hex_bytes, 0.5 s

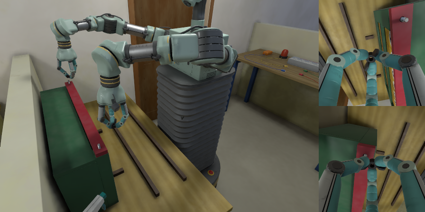R -480 413 938, -8 100 -1, 98 8 20, 13, tips 0 -14 146, 13 7 145, -13 8 146. L -163 414 523, -6 100 -7, -64 -9 -77, 13, tips 0 13 146, 14 -7 146, -12 -7 146. Base. Camera 764, 0 55 84, 100 0 0

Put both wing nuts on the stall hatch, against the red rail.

7D27BF81D800800800FFF8008008007F980F8008008008008A8B348C68047F27E7FFF800800800800800800800800800800800800
